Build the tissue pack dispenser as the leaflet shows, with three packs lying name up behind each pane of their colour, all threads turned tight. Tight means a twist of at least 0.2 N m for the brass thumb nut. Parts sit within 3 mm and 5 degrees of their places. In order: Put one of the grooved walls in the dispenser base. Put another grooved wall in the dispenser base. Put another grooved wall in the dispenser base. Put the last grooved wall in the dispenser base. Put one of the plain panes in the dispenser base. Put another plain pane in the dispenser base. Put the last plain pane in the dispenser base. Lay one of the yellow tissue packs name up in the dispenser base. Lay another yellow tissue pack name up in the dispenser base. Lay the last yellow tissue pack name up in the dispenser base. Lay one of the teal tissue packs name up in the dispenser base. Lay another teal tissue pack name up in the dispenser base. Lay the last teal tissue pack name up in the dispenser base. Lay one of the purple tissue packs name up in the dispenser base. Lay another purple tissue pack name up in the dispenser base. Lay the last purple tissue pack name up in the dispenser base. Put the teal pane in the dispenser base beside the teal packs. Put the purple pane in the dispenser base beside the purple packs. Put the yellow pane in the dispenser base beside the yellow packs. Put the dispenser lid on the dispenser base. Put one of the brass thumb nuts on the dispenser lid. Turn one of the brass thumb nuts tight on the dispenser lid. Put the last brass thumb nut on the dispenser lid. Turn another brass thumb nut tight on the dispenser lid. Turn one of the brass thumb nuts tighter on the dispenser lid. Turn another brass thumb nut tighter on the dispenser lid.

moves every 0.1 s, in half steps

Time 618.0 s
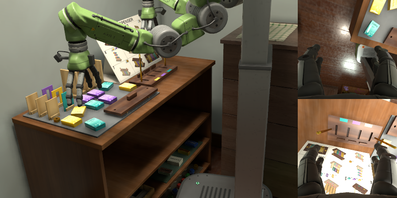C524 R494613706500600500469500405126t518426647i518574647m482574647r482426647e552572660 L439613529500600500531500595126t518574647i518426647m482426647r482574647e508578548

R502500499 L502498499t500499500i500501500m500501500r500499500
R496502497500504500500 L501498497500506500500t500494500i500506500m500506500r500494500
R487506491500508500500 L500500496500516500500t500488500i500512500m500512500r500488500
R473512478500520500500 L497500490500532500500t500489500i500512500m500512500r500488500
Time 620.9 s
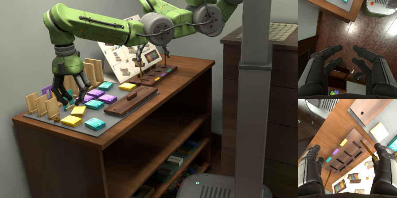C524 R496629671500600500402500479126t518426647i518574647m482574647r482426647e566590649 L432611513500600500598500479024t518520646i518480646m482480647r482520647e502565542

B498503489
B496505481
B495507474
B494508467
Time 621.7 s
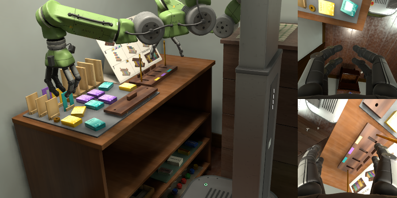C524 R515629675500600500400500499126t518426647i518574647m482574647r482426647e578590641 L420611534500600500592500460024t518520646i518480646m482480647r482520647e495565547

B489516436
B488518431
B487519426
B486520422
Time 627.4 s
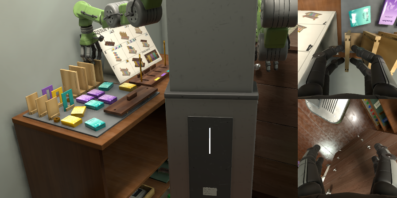C524 R613629622500600500468500595126t518426647i518574647m482574647r482426647e599590550 L421633682504600506447507416014t518516646i518485646m482486647r482514647e466566617

Lt500496500i500505500m500505500r500495500
Lt500496500i500505500m500505500r500495500
Lt500496500i500505500m500505500r500498500
Lt500501500i500501499m500502499r500498499
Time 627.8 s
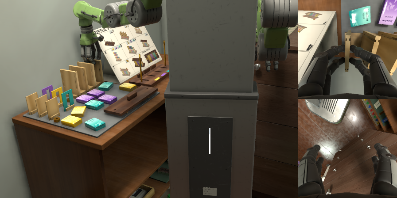C524 R613629622500600500468500595126t518426647i518574647m482574647r482426647e599590550 L421633682504600506447507416007t518512647i518489647m482489648r482512647e466566617

Lt500496498i500507496m500508496r500491496
Lt500492496i500513494m500514493r500485493
L502496499t500489495i500516493m500517492r500482492
L502482499
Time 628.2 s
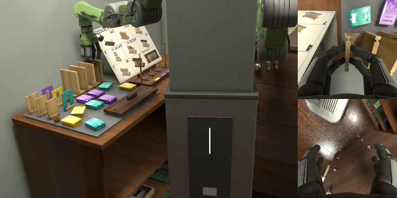C524 R613629622500600500468500595126t518426647i518574647m482574647r482426647e599590550 L421633682504600506447507416005t518512646i518491646m482490646r482511646e466566617

L504466496i500514494
Re501502502 L514446484501494502500e514488484
L530434471501484502500
L554434460500474500500
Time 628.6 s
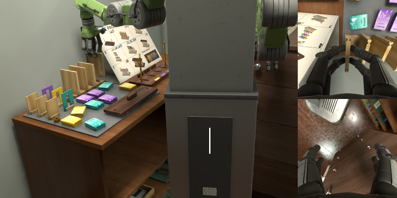C524 R613629622500600499468500595126t518426647i518574647m482574647r482426647e599590550 L425622679502600507453507412005t518512646i518491646m482490646r482511646e469564614

L576442455499468498500
L595452466499468498500
L605462486499474498500
L610470510499482498500
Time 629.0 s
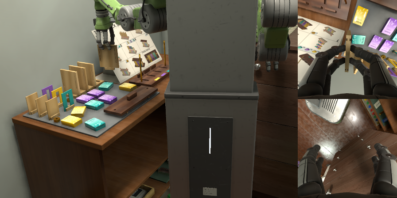C524 R613629621500600500468500595126t518426647i518574647m482574647r482426647e599590550 L444613674501600508472508404005t518512646i518491646m482490646r482511646e481568605

L608476529499490498500
Re500502500 L606482543e536488518
L604484551
L600488557499504498500
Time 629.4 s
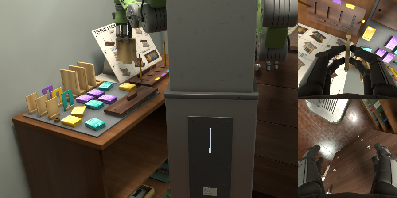C524 R613629622500600500468500595126t518426647i518574647m482574647r482426647e599590550 L464610682501600507475507403005t518512646i518491646m482490646r482511646e489566608

L596494559499508498500
L596498562502512499500
L595502565502514499500
L593508565502516499500
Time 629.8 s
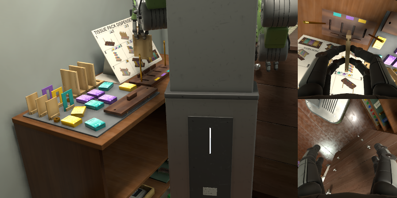C524 R613629622500600500468500595126t518426647i518574647m482574647r482426647e599590550 L484610696502600506468506405005t518512646i518491646m482490646r482511646e495565618

L589512567502518499500
L588520568502520499500
L584526565502520499500
L570540555502518499500
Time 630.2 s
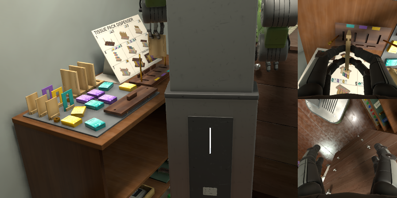C524 R613629622500600500468500595126t518426647i518574647m482574647r482426647e599590550 L504615712502600505454506411005t518512646i518491646m482490646r482511646e502561630

L552548541504514498500
L527546522504508498500
L507536505
L498520496502502499500
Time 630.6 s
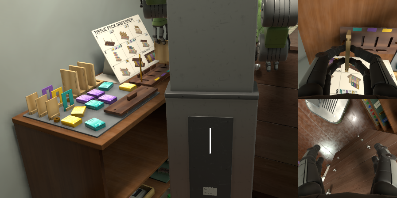C524 R613629622500600500468500595126t518426647i518574647m482574647r482426647e599590549 L509624716503600506450507414005t518512646i518491646m482490646r482511646e505562635

hold
L499498498
hold
Le501512502
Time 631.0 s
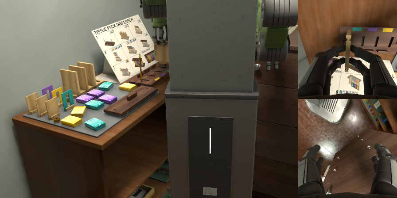C524 R613629622500600500468500595126t518426647i518574647m482574647r482426647e599590550 L509625716503600506449507414005t518512646i518491646m482490646r482511646e504562635

L497504499499498503500
L496510500497494504500
L496512502
L497516499498498501500
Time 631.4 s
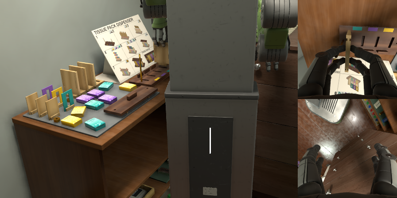C524 R613629622500600500468500595126t518426647i518574647m482574647r482426647e599591550 L508627717502600505451505413005t518512646i518491646m482490646r482511646e505564636

L499510498
hold
hold
hold
L501500497
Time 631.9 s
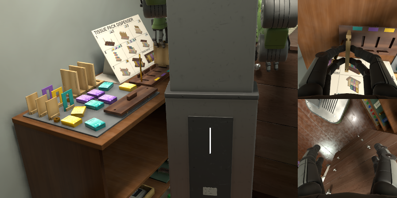C524 R613629622500600500468500595126t518426647i518574647m482574647r482426647e599591550 L508628717501600504452505413005t518512646i518491646m482490646r482511646e505564637

L501506497
L501510497
L501514497499498498500
L499516498
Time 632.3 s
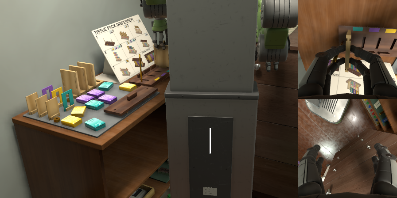C524 R613629622500600500468500595126t518426647i518574647m482574647r482426647e599591550 L508631717502600504452504412005t518512646i518491646m482490646r482511646e505564637

L499518498500500500500
L500512496
hold
hold
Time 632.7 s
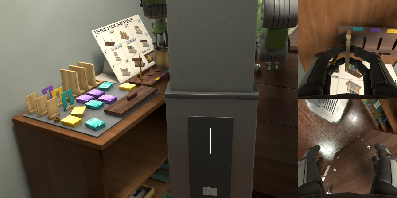C524 R613629621500600500468500595126t518426647i518574647m482574647r482426647e599591550 L508633717502600504452504412005t518512646i518491646m482490646r482511646e505565637

hold
Lt500492497i500510496m500512495r500487495
L501502497t500497499i500504499m500504499r500495499
Lt500501500i500499500m500499500r500501500
Lt500501500i500499500m500499500r500501500
Lt500502500i500498500m500498500r500502500
L499500498t500502500i500498500m500498500r500502500
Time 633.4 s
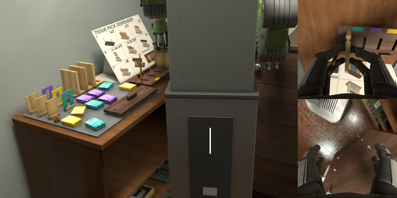C524 R613629621500600500468500595126t518426647i518574647m482574647r482426647e599591550 L508634717502600504452504412009t518513646i518488646m482488647r482513647e505565637

Lt500506500i500493500m500493500r500507500
Lt500506500i500493500m500493500
Lt500504500i500494500
hold
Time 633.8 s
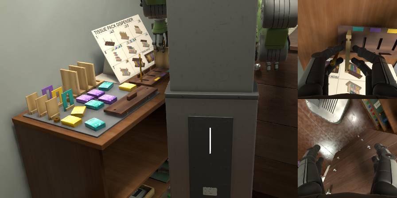C524 R613629622500600500468500595126t518426647i518574647m482574647r482426647e599591550 L508634717502600504452504412022t518519646i518482646m482481647r482519647e505565637

L501496497t500500501
L501482497
L501466497
L499442498
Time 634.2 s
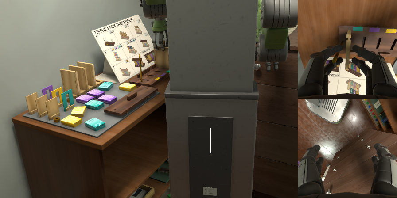C524 R613629622500600500468500595126t518426647i518574647m482574647r482426647e599591550 L508630717502600504452504412023t518520647i518481646m482480647r482520647e505564637

L496428496
L476432483
L451450469498502501500
L424468455498504501500
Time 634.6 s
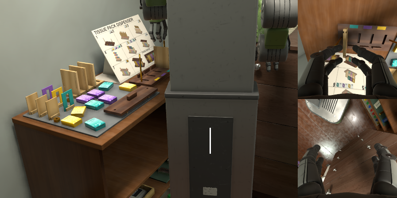C524 R613629622500600500468500595126t518426647i518574647m482574647r482426647e599591550 L504617714502600504452505413023t518519647i518481646m482480647r482520647e502562634

L406482446498504501500
L396496440496504502500
L396500440496506502500
L397504437496506502500
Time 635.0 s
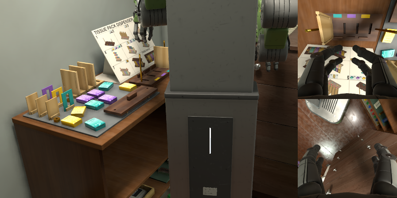C524 R613629621500600500468500595126t518426647i518574647m482574647r482426647e599591550 L483615703501600503448504414023t518519647i518481646m482480647r482520647e494566625

L399508436498506501500
L402510437498506501500
L400510438498506501500
L398510439496504502500
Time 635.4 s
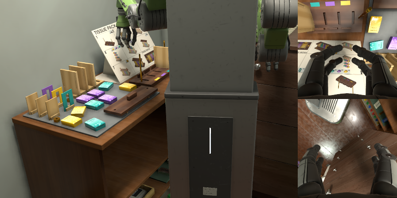C524 R613629621500600500468500595126t518426647i518574647m482574647r482426647e599591550 L463617690502600503445503417023t518519647i518481646m482480647r482520647e486569616

L398512439496504502500
L398510443
L398512448499500503500
L396512453499496503500
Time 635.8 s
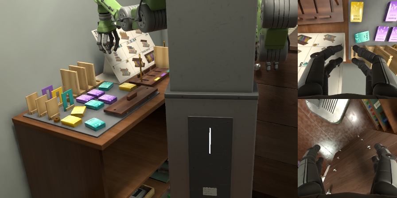C524 R613629622500600500468500595126t518426647i518574647m482574647r482426647e599591550 L441620678501600501443502418023t518519647i518481646m482480647r482520647e478569611

L395516456498494501500
L398520466
L404524474499496503500
L428522485
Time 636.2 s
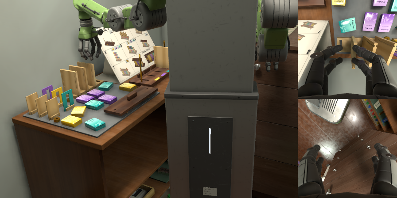C524 R613629622500600500468500595126t518426647i518574647m482574647r482426647e599591550 L419625671501600500446501416023t518519647i518481646m482480647r482520647e468568611

L455516491
L482506495
hold
hold
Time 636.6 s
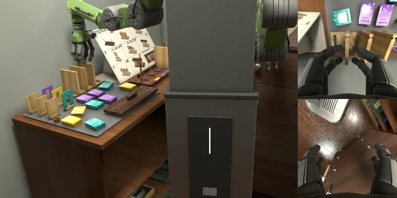C524 R613629622500600500468500595126t518426647i518574647m482574647r482426647e599591550 L413627670500600500447500416023t518519647i518481646m482480647r482520647e464568612

L502498499
hold
hold
L501512497
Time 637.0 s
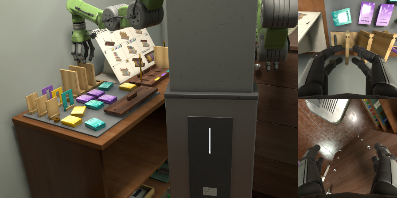C524 R613629622500600500468500595126t518426647i518574647m482574647r482426647e599591550 L413627670500600500447500415023t518519647i518481646m482480647r482520647e464568612

L502524499
L502530499
L502526499
L502516499
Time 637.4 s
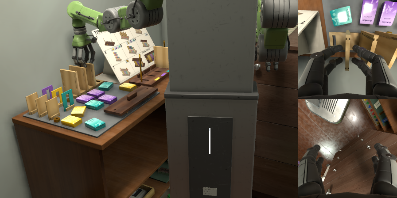C524 R613629622500600500468500595126t518426647i518574647m482574647r482426647e599591550 L413633670500600500447500415023t518519647i518481646m482480647r482520647e464570612

hold
hold
hold
Lt500494500i500504501m500505500r500494500
L501498497
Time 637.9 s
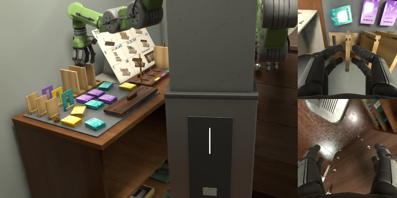C524 R613629622500600500468500595126t518426647i518574647m482574647r482426647e599591550 L413634670500600500447500415021t518518647i518481646m482481647r482519647e464570612

Lt500494500i500505500m500505500r500494500
Lt500494500i500506500m500505500r500494500
Lt500494500i500506500m500505500r500494500
Lt500494500i500506500m500505500r500494500
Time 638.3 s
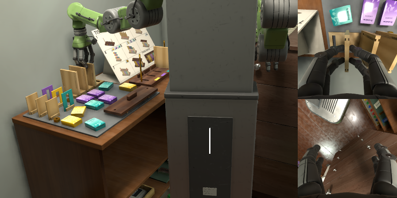C524 R613629622500600500468500595126t518426647i518574647m482574647r482426647e599591550 L413634670500600500447500415008t518511647i518487647m482487647r482511647e464570612

Lt500498499i500502499m500501499r500498499
Lt500495497i500509496m500508497r500492496
Lt500490495i500515493m500514494r500486493
Lt500487494i500519491m500518492r500483492
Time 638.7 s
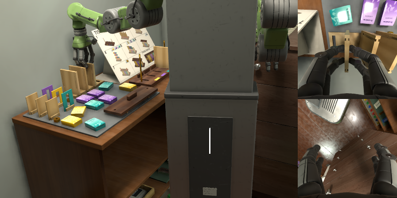C524 R613629622500600500468500595126t518426647i518574647m482574647r482426647e599591550 L413634670500600500447500415005t518509647i518488647m482488647r482510646e464570612

L501488497i500518492
L501474497
L512456496500498500500
L530440498500494500500
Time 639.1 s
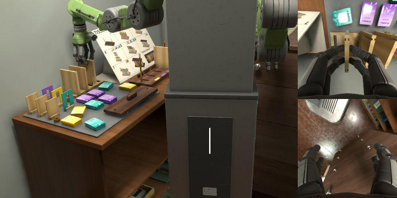C524 R613629622500600500468500595126t518426647i518574647m482574647r482426647e599591550 L414628670500600500448500415005t518509647i518488647m482489646r482509646e465569612

L556438501500486500500
L584446503500478500500
L605460504498474501500
L614472506497474499500
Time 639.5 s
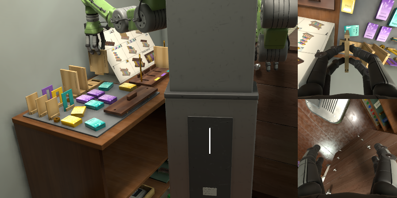C524 R613629621500600500468500595126t518426647i518574647m482574647r482426647e599591550 L432618671499600500461500408005t518509647i518488647m482489646r482509646e474570609

L616480509499476498500
L616484514499478498500
L614490524499484498500
L611494534499492498500e540502509
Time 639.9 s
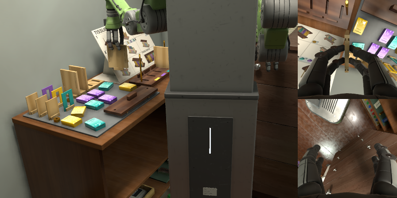C524 R613629622500600500468500595126t518426647i518574647m482574647r482426647e599591550 L453615675499600500473500404005t518509647i518488647m482489646r482509646e485573607

L607498545499500498500e537496520
L605502553499508498500e533494530
L600506557502514499500
L598510558502518499500
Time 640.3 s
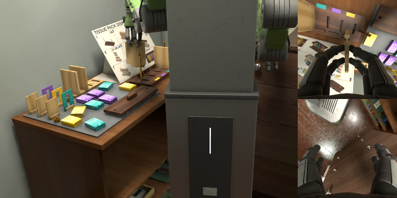C524 R613629622500600500468500595126t518426647i518574647m482574647r482426647e599591550 L477616687499600500468500405005t518509647i518488647m482489646r482509646e492572613

L596512559502520499500
L596518557502520499500
L588526552502518499500
L573534544502516499500
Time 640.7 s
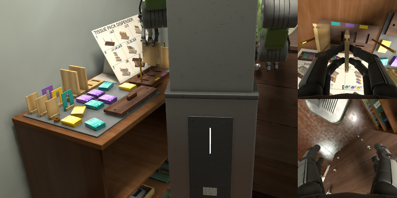C524 R613629622500600500468500595126t518426647i518574647m482574647r482426647e599591550 L494620698499600500457499410005t518509647i518488647m482489646r482509646e499571623

L548538530502512499500
L521536512
L503526501
L496512497
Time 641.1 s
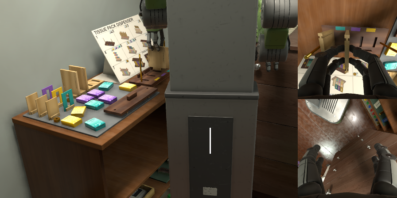C524 R613629622500600500468500595126t518426647i518574647m482574647r482426647e599591550 L501628703499600500452499412005t518509647i518488647m482489646r482509646e502573626

hold
hold
L501498497
L499500498500502500500
L496502497501506497500
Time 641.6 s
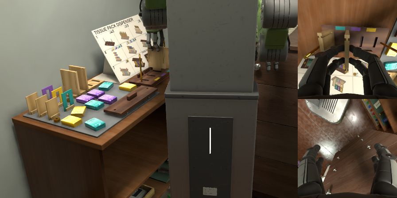C524 R613629622500600500468500595126t518426647i518574647m482574647r482426647e599591550 L500628703500600500451500413005t518509647i518488647m482489646r482509646e502573625

L494504496501506497500
L496504497
L501506497
L501510497
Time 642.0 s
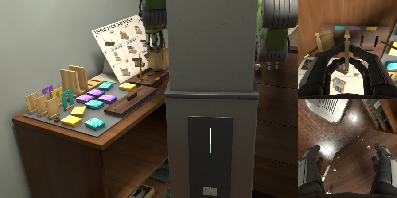C524 R613629621500600500468500595126t518426647i518574647m482574647r482426647e599591550 L500630702501600500449501414005t518509647i518488647m482489646r482509646e501574625

L501516497
L501518497
L501516497
hold
